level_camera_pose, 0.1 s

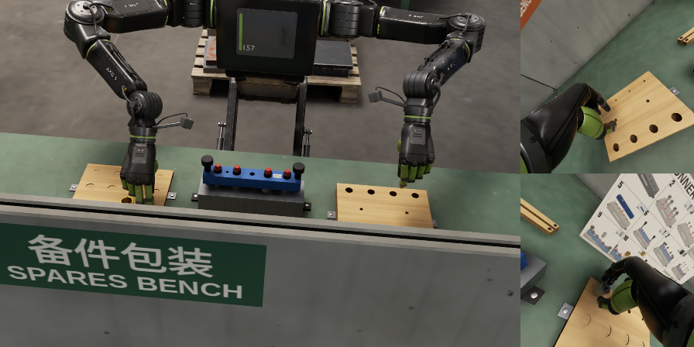R -230 1015 1004, 0 100 0, -7 0 -100, 31, tips 15 24 125, 24 70 125, 6 70 126, -10 40 66, -22 39 59. L 375 940 1015, 1 100 0, 8 0 100, 11, tips 14 -28 124, 15 -65 125, 7 -44 74, -10 -40 66, -21 -39 59. Base. Camera 1869, 3 68 73, 100 -4 0
R443754501500600500493500400031t500500500i500500500m500500500r500500500l500500500 L594735504501600500508500600011t500500500i500500500m500500500r500500500l500500500 B500500500

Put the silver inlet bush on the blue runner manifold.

R443755501500600500493500400023t500504500i500495500m500495500
